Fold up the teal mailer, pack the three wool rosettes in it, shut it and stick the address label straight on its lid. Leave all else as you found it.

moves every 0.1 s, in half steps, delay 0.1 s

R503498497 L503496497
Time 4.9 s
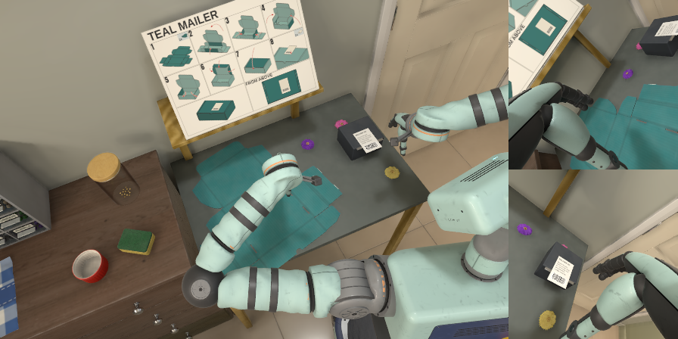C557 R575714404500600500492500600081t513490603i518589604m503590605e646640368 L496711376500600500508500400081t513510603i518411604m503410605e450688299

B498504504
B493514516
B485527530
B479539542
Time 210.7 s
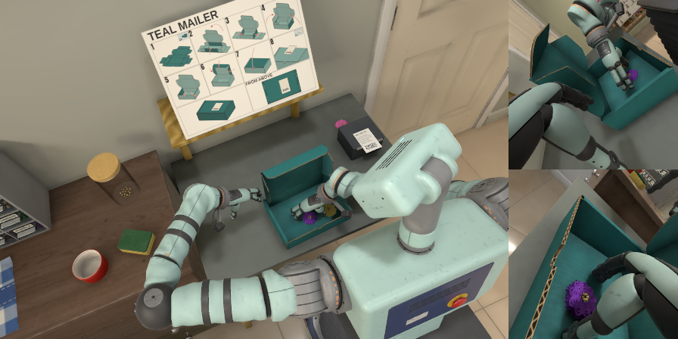C557 R512774376500600500400500495074t513496604i517582605m503582605e603758384 L464745372507600505416509446081t513510603i518412604m503411606e427689289

R503492500
R503482497
R507454493
R509420490
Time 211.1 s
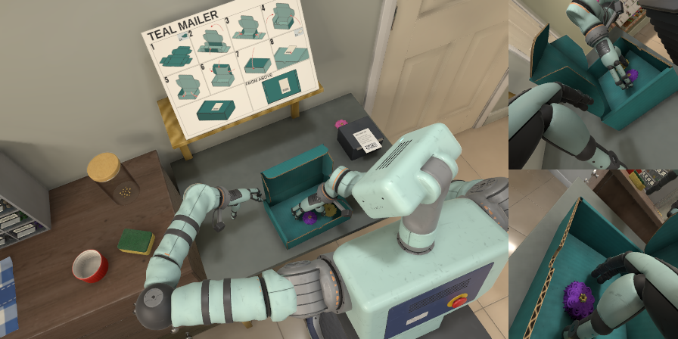C557 R512771375500600500400500495072t513497604i517581605m503582605e601757386 L464745372507600505416509446081t513510603i518412604m503411606e427689289

R515418492
R520436499e489474528
R540458515e520484523
R573472533500502500500e559488524
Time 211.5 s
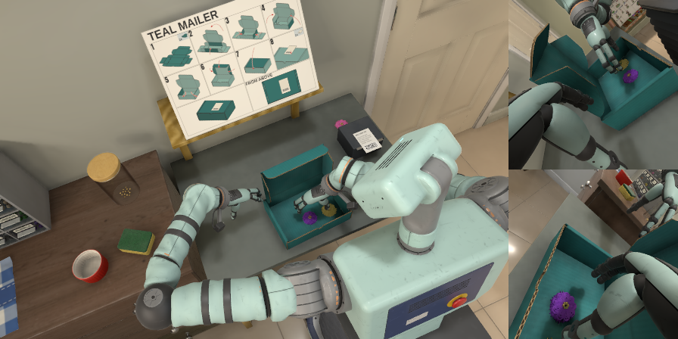C557 R516756375500600500400500495072t513497604i517581605m503582606e601751392 L464745372507600505416509446081t513510603i518412604m503411606e427689289

R597480544e592490520
R612486552499502499500e610490512
R615488554e616486502
R611488553501504499500e613482491
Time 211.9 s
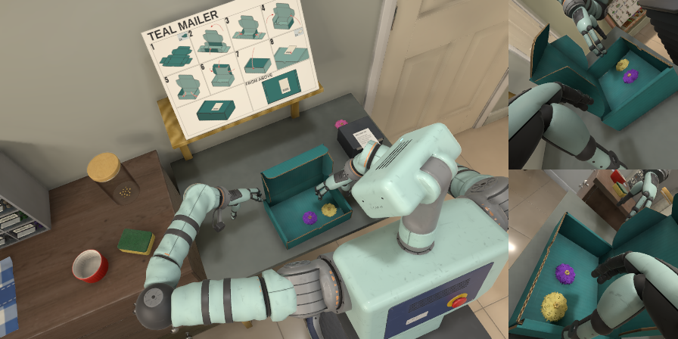C557 R537753385499600500400499496072t513497604i517581605m503582606e624749395 L464745372507600505416509446081t513510603i518412604m503411606e427689289

R595488553e597480485
R578490556500504497500e577480486
R562490574499506499500e556480491
R552490595500506500500e537480498
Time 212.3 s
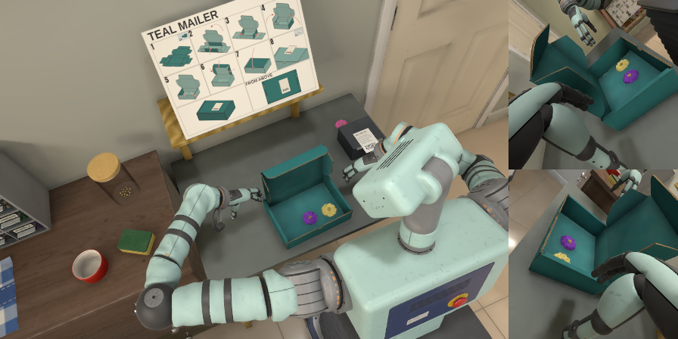C557 R557750398500600500400500499072t513497604i517581605m503582606e642745392 L464744372507600505417509446081t513510603i518412604m503411606e427689289

R542490610501506499500e516480509
R532490620501506499500e495480520
R526490625501508499500e480480528
R517490628501508499500e467478534
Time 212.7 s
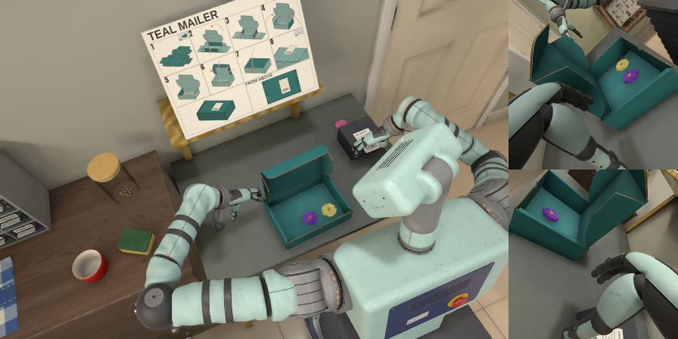C557 R565748423500600499400500504072t513497604i517581605m503582606e643740395 L464745372507600505416509446081t513510603i518412604m503411606e427689289

R507492627503508500500e454476539
R499492625503508500500e443472543
R491494615503508500500e433470542
R485496601503508500500e430468537
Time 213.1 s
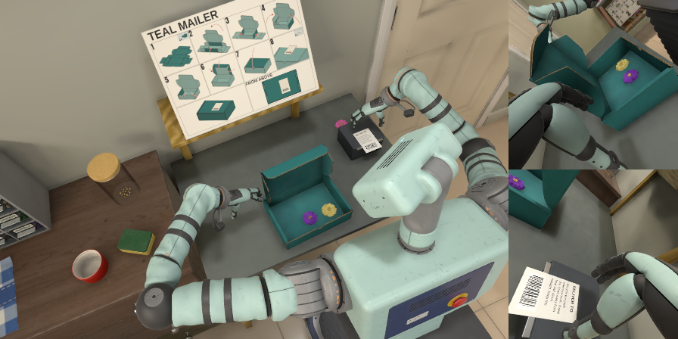C557 R566747451500600499400500509072t513497604i517581605m503582606e631733405 L464745372507600505416509446081t513510603i518412604m503411606e427689289

R468512584504508498500e425476530
R449536567504508498500
R440552546503508500500
R439560529503506500500
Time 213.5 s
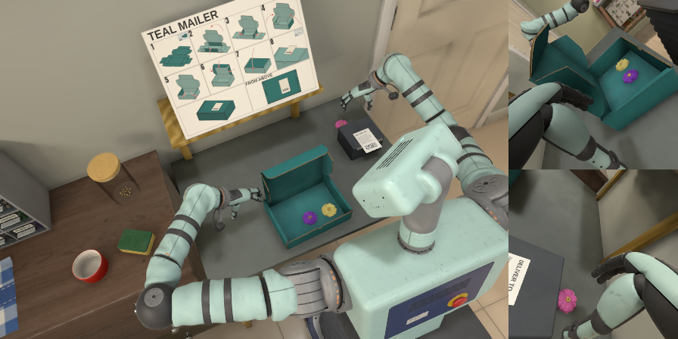C557 R557752469500600499401500515072t513497604i517581605m503582606e615730409 L464745372507600504416509446081t513510603i518412604m503411606e427689289

R457544515504504498500
R483518504
hold
hold
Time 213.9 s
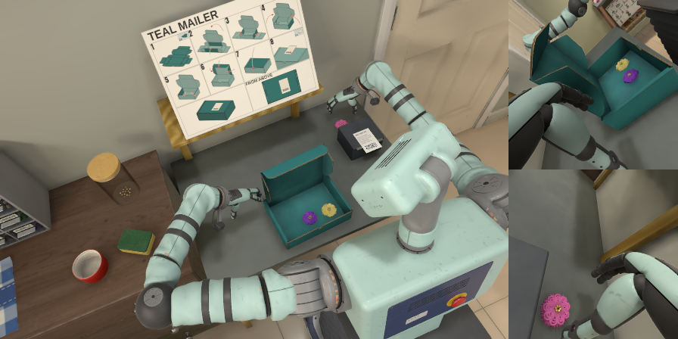C557 R550760472500600500401500517072t513497604i517581605m503582606e609730409 L464745372507600505416509446081t513510603i518412604m503411606e427689289

R504518496t500503501i500497501
R505540494t500507501i500493501m500496500
R507552493t500506500
R505554494m500495500
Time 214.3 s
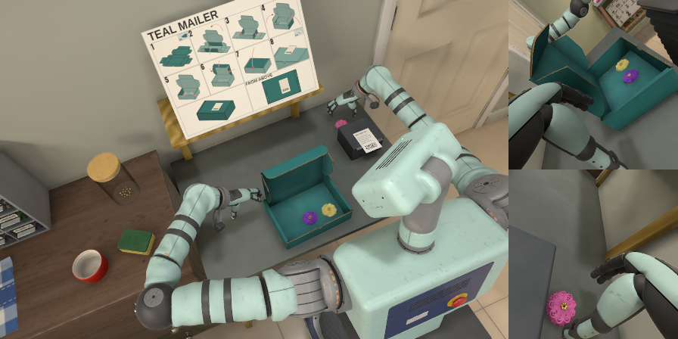C557 R550766472500600500401500517065t513501605i517577606m503579606e610733407 L464745372507600505416509446081t513510603i518412604m503411606e427689289

R504544496t500503500i500497500m500495500
R503532497t500505500i500497500m500495500
R503516497m500495500
Rt500504500i500497500m500495500
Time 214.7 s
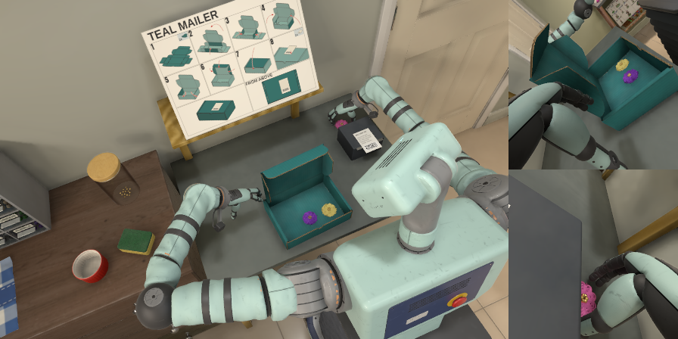C557 R551776471500600500401500517055t513506605i517573606m503574606e609736406 L464745372507600505416509446081t513510603i518412604m503411606e427689289

Rt500504500i500497500m500495500
Rt500504500i500497500m500495500
Rt500504500i501497500m500495500
Rt500504500i501496500m500495500
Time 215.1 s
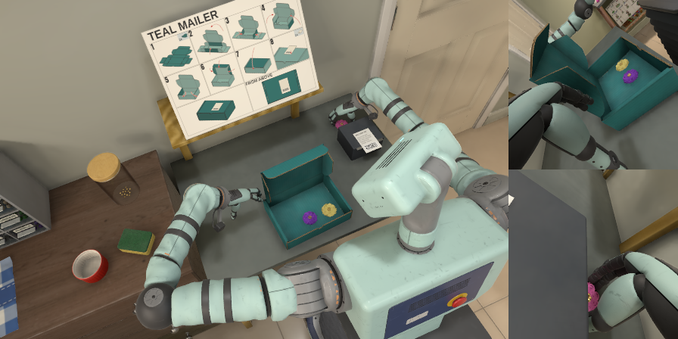C557 R551776471500600500401500517046t513510605i517569606m503568606e609736406 L464745372507600505416509446081t513510603i518412604m503411606e427689289

Rt500504500i500496500m500494500
Rt500504500i500495500m500494500
Rt500504500i500494500m500494500
Rt500504500i500494500m500494500
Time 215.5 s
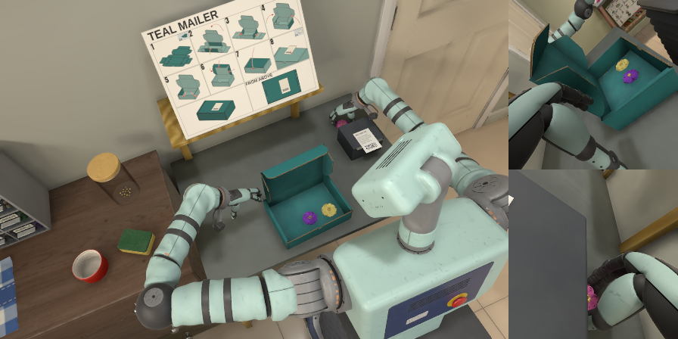C557 R551776471500600500401500517039t513513605i518565606m503563606e609736406 L464745372507600505416509446081t513510603i518412604m503411606e427689289

Rt500505499i500493499m500493499
Ri500493499m500493499
Rt500506500i500493500m500493499
Rt500501500m500494499
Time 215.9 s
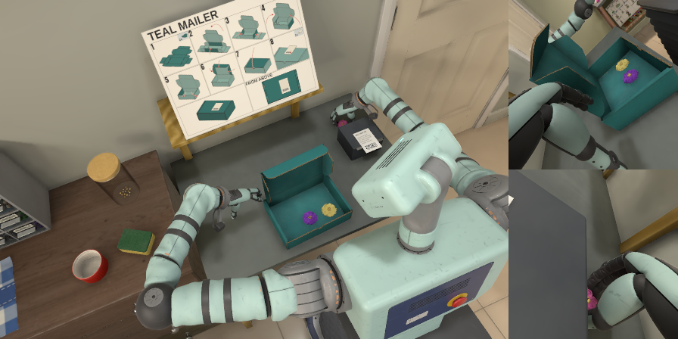C557 R551776471500600500401500517031t513514604i518558605m503557606e609736406 L464745372507600505416509446081t513510603i518412604m503411606e427689289

Ri500494500m500494500
Ri500493500m500494500
Ri500493500m500494500
Ri500492499m500493499
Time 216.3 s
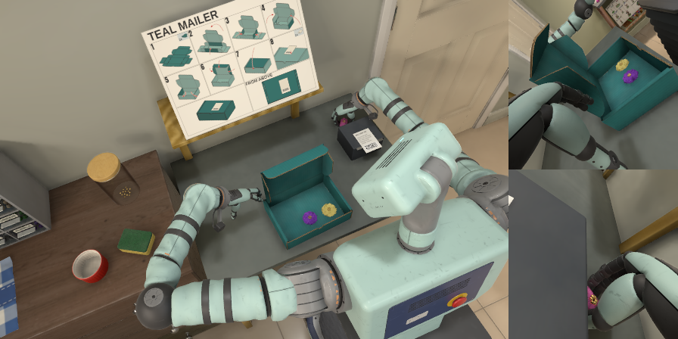C557 R551776471500600500401500517026t513513605i518552606m503551606e609736406 L464745372507600505416509446081t513510603i518412604m503411606e427689289

Ri500491499m500493499
R503494500i500492499m500493499
R501482499i500493499m501494500
R503466497i500493498m501494500
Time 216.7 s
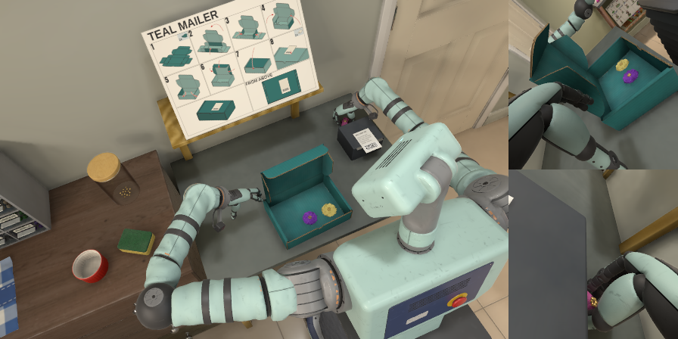C557 R551775471500600500401500517019t513513605i518544606m503544606e609735406 L464745372507600505416509446081t513510603i518412604m503411606e427689289

R503452497t500505500i499498499m500498499
R504446498t500514498i499494497m500496497
R501464499t501523495i498489495m500494496
R501486499t502525493i498488494m501492496
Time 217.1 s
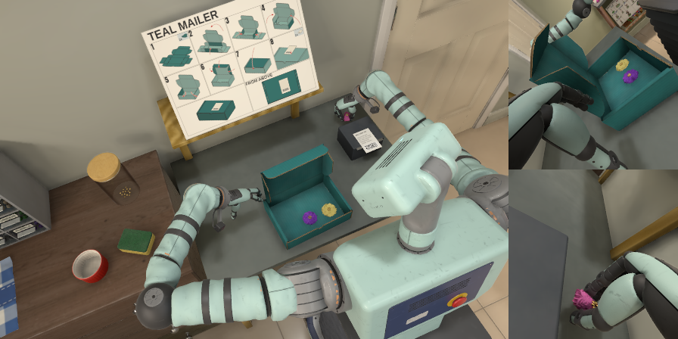C557 R551766471500600501401500517008t513518604i517536603m503540604e611733408 L464745372507600505416509446081t513510603i518412604m503411606e427689289

R501496499499500501500t502522494i498490495
Rm500494498
Rt503521494
Rt504522494m500493498
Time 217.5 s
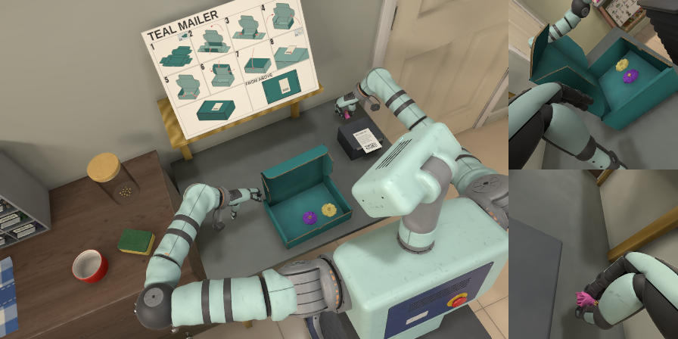C557 R551766471500600500401500517002t511522604i518536603m503537604e610733408 L464745372507600505416509446081t513510603i518412604m503411606e427689289

hold
R503490497t504522493
R501470499m501494496
R501450499
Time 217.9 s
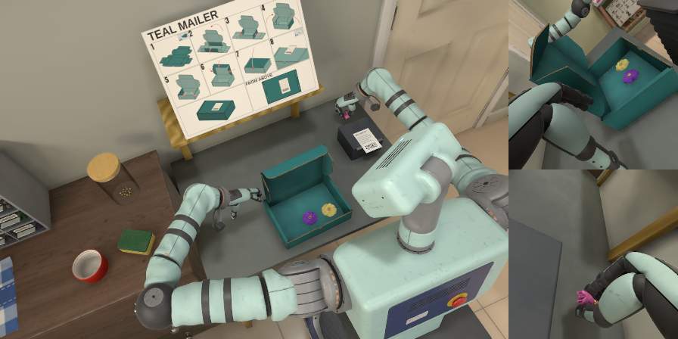C557 R551764471500600500401500517002t511522604i518536603m504537605e611732408 L464745372507600505416509446081t513510603i518412604m503411606e427689289

R501436496
R501434487500498500500
R501444466500492500500t503522493
R502458440500486500500
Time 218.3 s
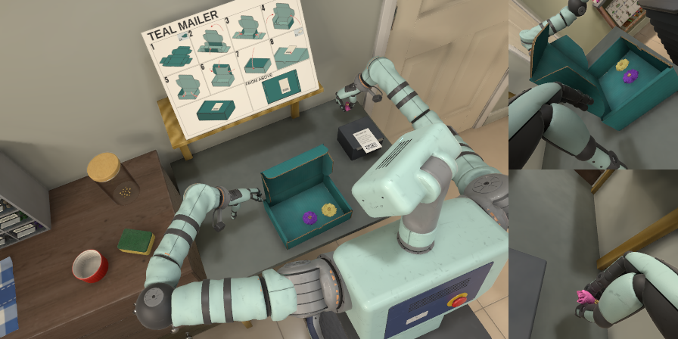C557 R550751469500600500401500516002t511522604i518537604m503537605e613729410 L464745372507600505416509446081t513510603i518412604m503411606e427689289

R501474418500484500500
R503488409499486501500
R504496418497488500500
R503498436497490500500e518520486
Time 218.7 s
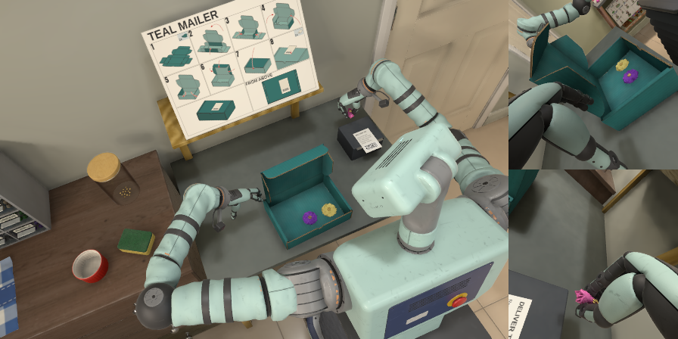C557 R550747452500600501400500505002t511523604i518537604m503537605e622734406 L464745372507600505416509446081t513510603i518412604m503411606e427689289

R501498466497494500500
R501498490
hold
hold
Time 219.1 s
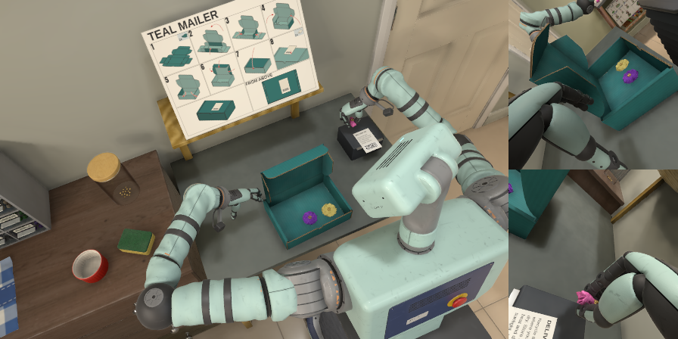C557 R550747446500600500400500502002t511523604i518537604m503537605e623735405 L464745372507600504416509446081t513510603i518412604m503411606e427689289

B498501500
B490505500
B477511500
B464517499
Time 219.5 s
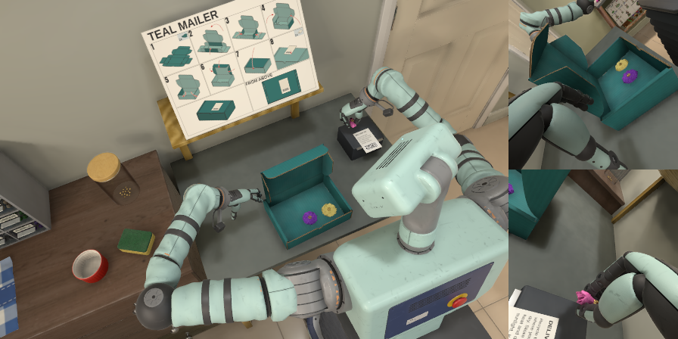C557 R550748444500600499400500502002t511523604i518537604m503537605e622735400 L464745370507600504416508446081t513510603i518412604m503411606e427688283

B456521499
B454523500
B457521500
B466517499
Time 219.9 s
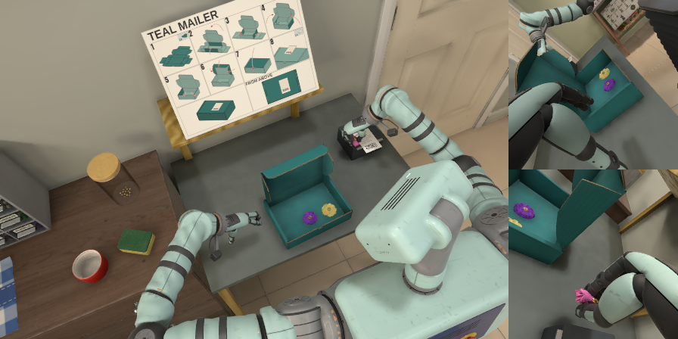C557 R549746420500600500400500502002t511523604i518537604m503537605e621735378 L462744346507600505416509446081t513510603i518412604m503411606e425689262

B479510500
hold
hold
hold
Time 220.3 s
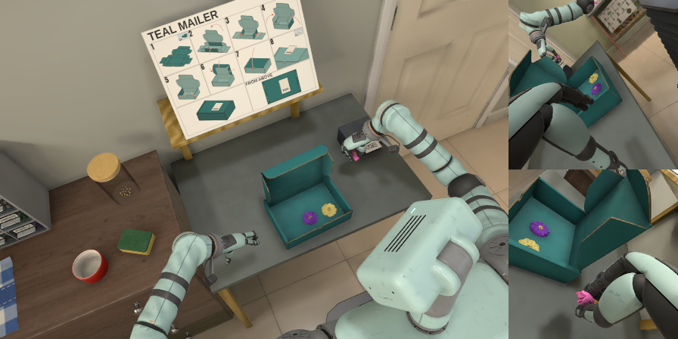C557 R548746412500600500400500502002t511523604i518537604m503537605e620735372 L461744338507600505416509446081t513510603i518412604m503411606e424690257

hold
hold
hold
hold
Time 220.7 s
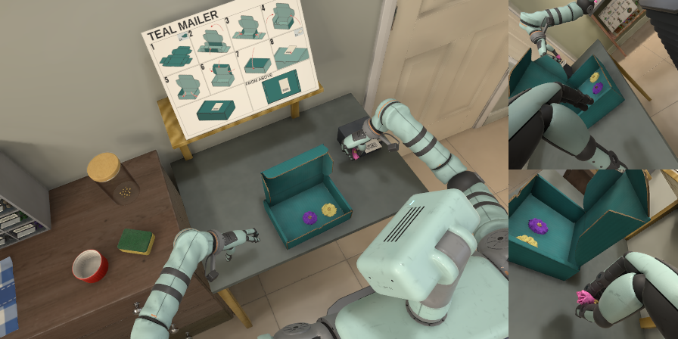C557 R548746413500600500400500502002t511523604i518537604m503537605e620735372 L461744339507600505416509446081t513510603i518412604m503411606e424689256

hold
hold
hold
R512504462500498500500
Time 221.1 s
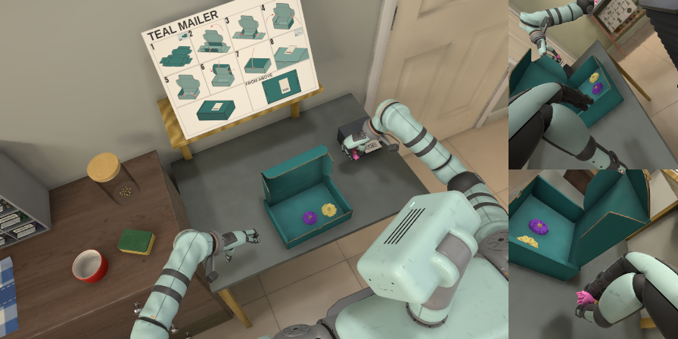C557 R548747413500600500400500502002t511523604i518537604m503537605e620735372 L461745339507600504416509446081t513510603i518412604m503411606e424689256

R519512428500494500500
R519516410500492500500
R512518406500492500500e531534466
R487514427
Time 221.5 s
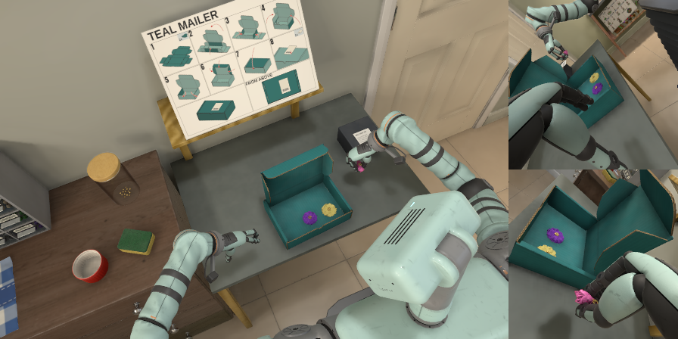C557 R551750398500600501400500498002t511523604i518537604m503537605e629742366 L462744339507600505416509446081t513510603i518412604m503411606e424689256

R458508454
R430504462497498500500
R410500457e425510508
R399498450e411510504
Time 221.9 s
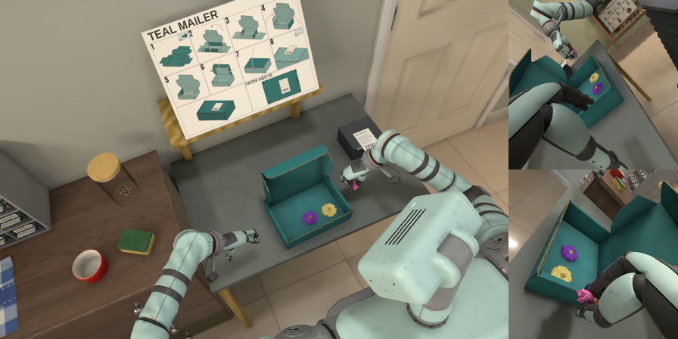C557 R539752387500600500400500496002t511523604i518537604m503537605e618744366 L461745339507600504416509446081t513510603i518412604m503411606e424689256

R395498446e408506501
R396498448e408502495
R401500452e412498491
R414500458e423496487
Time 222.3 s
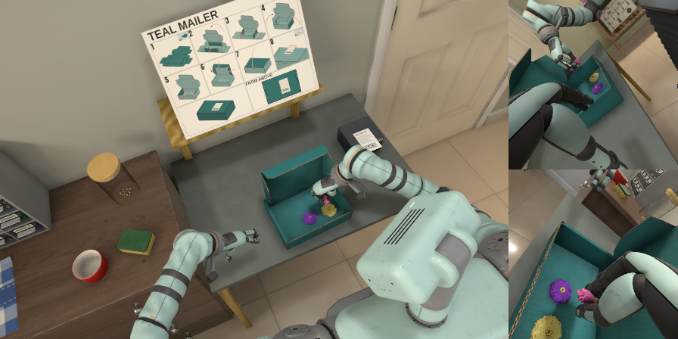C557 R516753376501600499400501496002t511523604i518537604m503537605e598744366 L461745339507600504416509446081t513510603i518412604m503411606e424689256

R431506466e440500484
R452530479501498501500
R470552492e486514482
R484562499e505514491
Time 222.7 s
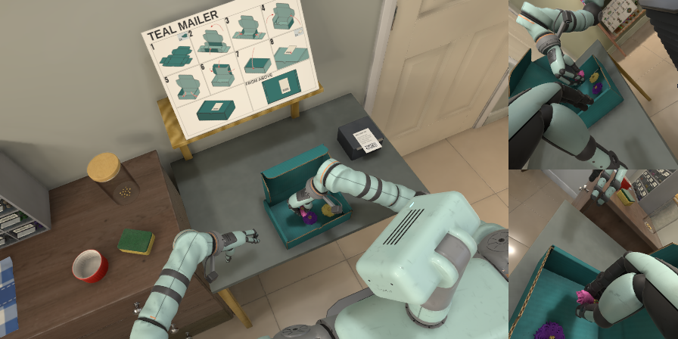C557 R502758369501600500400501495002t511523604i518537604m503537605e589746362 L461745339507600505416509446081t513510603i518412604m503411606e424689256

R493562502e509518487
R499550501
R500536500
R501526499
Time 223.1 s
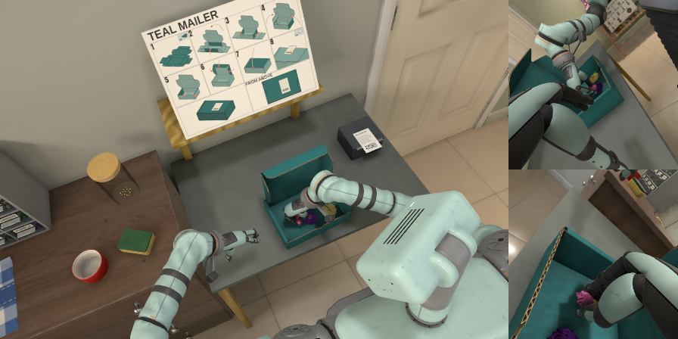C557 R499771370501600500400501495002t511523604i518537604m503537605e591749359 L461745339507600505416509446081t513510603i518412604m503411606e424689256

R503516500e506500503
Re506494508
R503498500
hold
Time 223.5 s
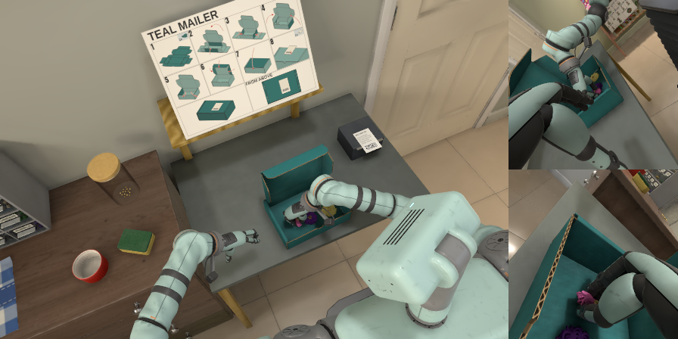C557 R499774370500600500400500495002t511523604i518537604m503537605e592749360 L461745339507600505416509446081t513510603i518412604m503411606e424689256

hold
Rt503519495i498492496m501498498 L500498503t500495501i500506501m500505500
Rt502507498i500510502m500511501 L500498508t500490501i500511501m500511500
Rt502492501i500524503m499524502 L498500517501500499500t500492501i500511500m500511500
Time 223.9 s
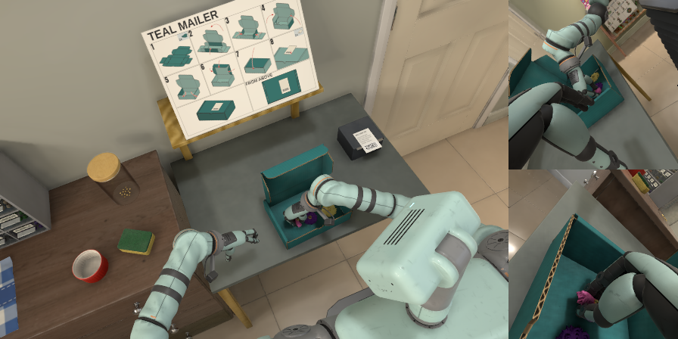C557 R499774370500600500400500495004t512524604i519540605m503541605e592749360 L461745340507600504416509446076t513505604i518418606m503416606e424690257

Rt501486500i500526501m500528500 L496502523500502497500t500495500m500504500
R501492499t501484500i498520499m501521499 L495504530500502497500t500496500i500500499m500504500
R503482497t501489500i498517497 L494504537500502497500t500498500i500501500m500501500
R507452495t501493499i498512497 L492504542500502497500t500488500i500508500m500505499
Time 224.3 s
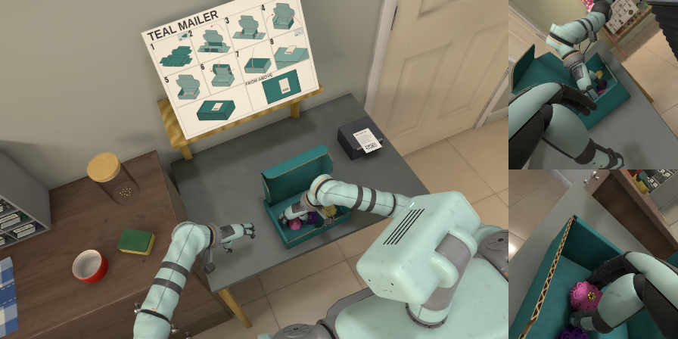C557 R499773370500600500400500495047t513509604i518568605m504568605e592748360 L459746347510599504416511447063t513499605i518424605m503423606e423697264

R511424491t500499500i500503500m500501500 L493506547501502496500t500497500i500502500m500501500
R516414488500502500500t500503500i501497501 L490508550t500488500i500506500m500505500
R522412487500508500500i501495501 L490508550503502497500t500504500i500496500m500499500
R543416490499522499500 L492508551501502496500i500496500m500499500
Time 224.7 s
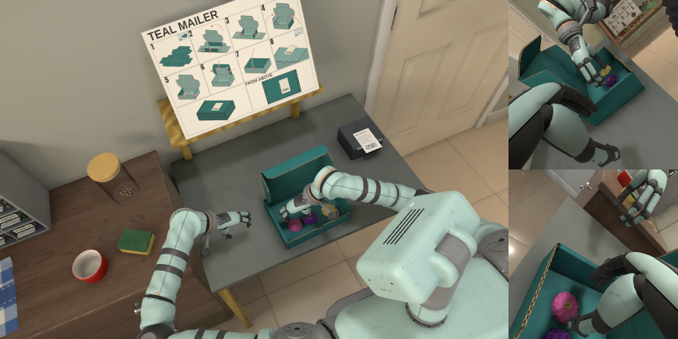C557 R503755368500600501400500498049t513508604i518570605m504569605e592741367 L457749358514599504415514449050t513491605i518429605m503426605e424705274

R565420493497538497500 L493508553501502496500
R572420497497550495500e538454539 L494508551501502496500
R569420500497558495500 L496510550
R547414502497558495500 L497510546501500499500
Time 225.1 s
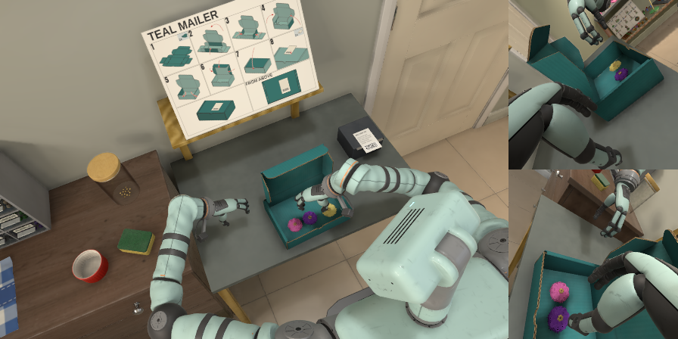C557 R517738367502600498406503533047t513509604i518569605m504569605e600730376 L455751370518598504415517450060t513497605i518425605m503424605e427711287

R520406505497554495500 L499510540501502496500
R498398514497552495500 L501512538501502496500
R487398526497550495500e469368520 L503514535503502497500
R479424538497546495500e466402505 L509516535503502497500
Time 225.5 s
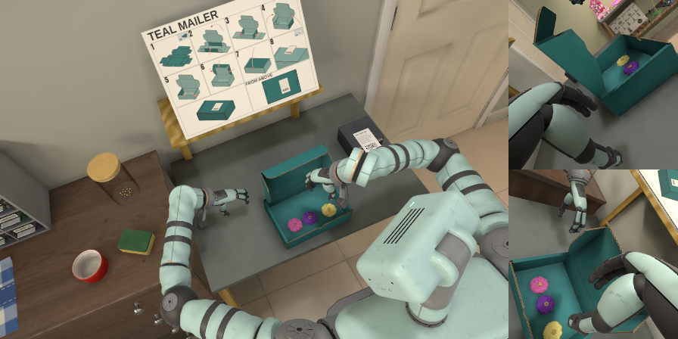C557 R518717371505600495427507568047t513509604i518569605m504569605e596701383 L455755379521598504415521452060t513497605i518425605m503424605e432715296

R472458550493542493500e466438496 L514518539501502496500
R458482575487538491500e448470489 L515520537
R445498598481534488500e431490481 L515518532501500499500
R446504594480528490500e428494476 L513516522501500499500
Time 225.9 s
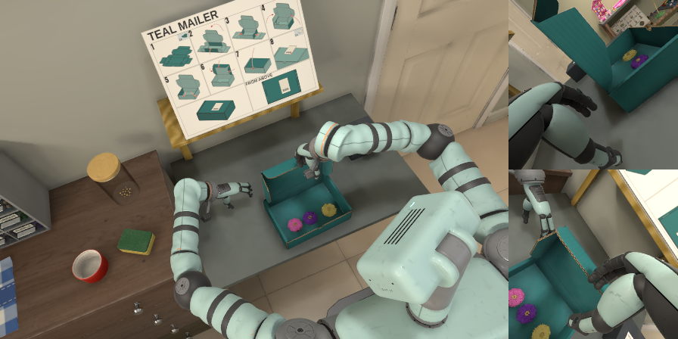C557 R508712387510598482451521585047t513509604i518569605m504569605e585691381 L458760388524597504415523453060t513497605i518425605m503424605e437718306

R456504573484520491500e432494471 L509508514501500499500
R479502538493510496500 L506500505
R498502509 L504496498500500500500
hold
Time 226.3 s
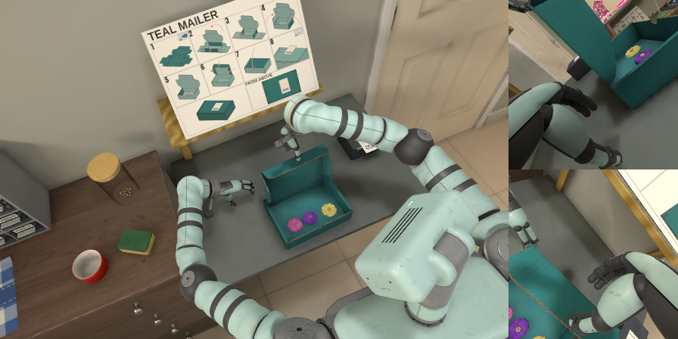C557 R502712397512596473460530587047t513509604i518569605m504569605e576689377 L458762390526597504415524453060t513497605i518425605m503424605e439719308

hold
hold
hold
hold
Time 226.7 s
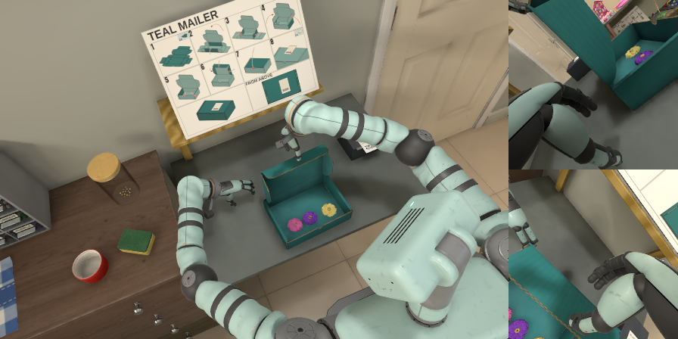C557 R502713397512596474460529587047t513509604i518569605m504569605e576690377 L458762390525597504415524453060t513497605i518425605m503424605e440719308

hold
hold
R501506501
R499516504500498500500
R501524501499498499500
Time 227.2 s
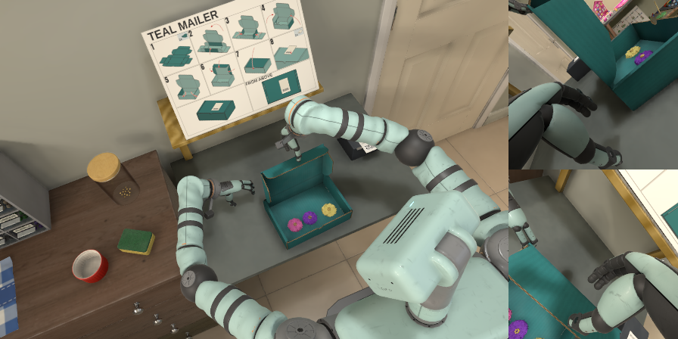C557 R502714397512596474460529587047t513509604i518569605m504569605e575691377 L459762390525597504415524453060t513497605i518425605m503424605e439719308

R507530493496500499500 L504498498
R517534469490500496500 L510500501
R527536449488500495500 L519502503500502500500
R528534445496500499500t499501500 L532508507
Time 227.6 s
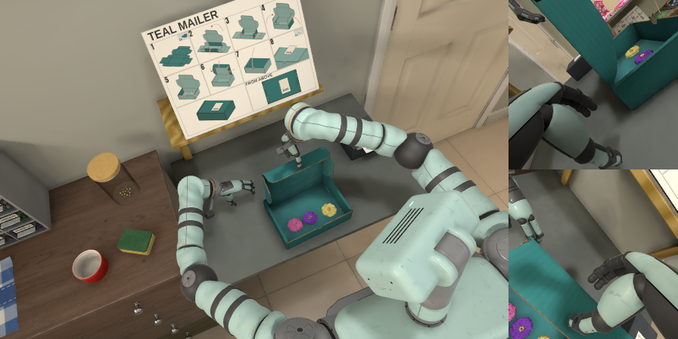C557 R503722393515594469460534585047t513509604i518569605m504569605e579695379 L460762390526597504415524453060t513497605i518425605m503424605e440719309

R528530447506500503500 L544512510501502499500
R528526447517500508500e533530511 L552514511501502499500
R527526449528500514500e533534508 L555514514501502499500
R526530450529500515500e530532505 L555510517
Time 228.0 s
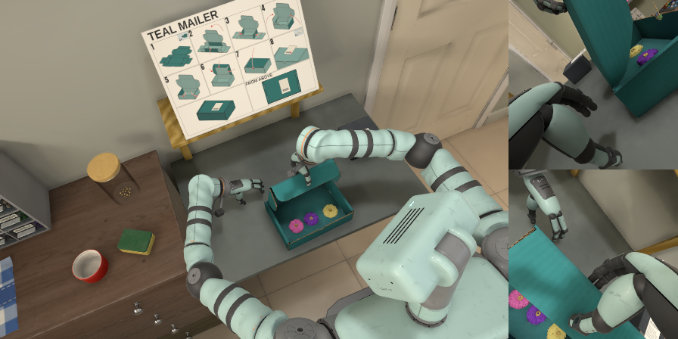C557 R509729382511597478459525588047t512510604i518569605m504569605e587701381 L469766393527596504414525455060t513497605i518425605m503424605e444723312

R524534452528500514500e523530502 L555504517
R520538459528500511500e514532499 L562502518499500504500
R517538466526500510500t500501501e508534497 L566500522497500506500
R514540472523500510500i500500501 L567498525496498507500
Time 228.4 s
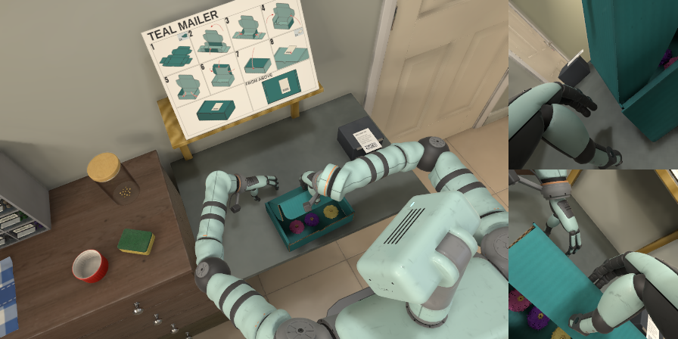C557 R513737373500600499457501590048t512509604i518569605m504569605e591707382 L482768397525597503414524455060t513497605i518425605m503424605e449723317

R513538477522500512500m500499500 L564496522496498507500e529488534
R510530482519500509500t501502500i500499501m500499500 L552496517499498507500
R506520487513500506500t501508499i500494499m500497499 L535496512499498504500
R502510491507500504500i500495499 L517496505499500501500
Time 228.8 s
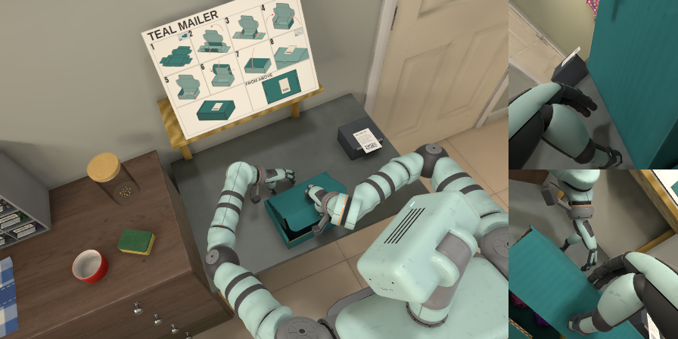C557 R515744369493599515458483589049t512508605i518569606m504570605e592713381 L494768402520598501413518454060t513497605i518425605m503424605e453721322

Rt500507499
hold
Rm500498500
R501498499
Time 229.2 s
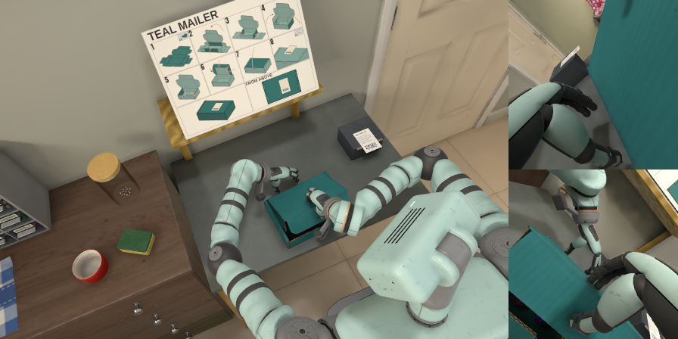C557 R515745369492598517458481589046t512510604i518568605m504569605e592713380 L495768403520598501413518454060t513497605i518425605m503424605e454721322

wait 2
Rt500504500i500497500 L500494497
Rt500502500i500498500m500499500
Rt500501500i500499500 L503496497
hold
Ri500499500
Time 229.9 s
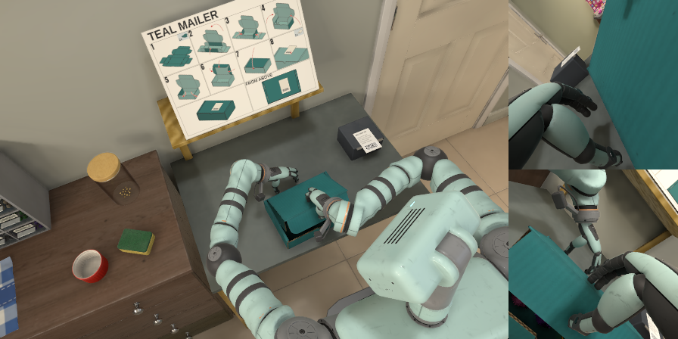C557 R515745369492598517458481589047t512509604i518568605m504569605e592713380 L495767402520598501413518454060t513497605i518425605m503424605e454721322

hold
R501500499t500504500i500498500 L504496496
R503502497503500500500t500506500i500497500m500498500 L511496488
R503506497504500501500 L513498482
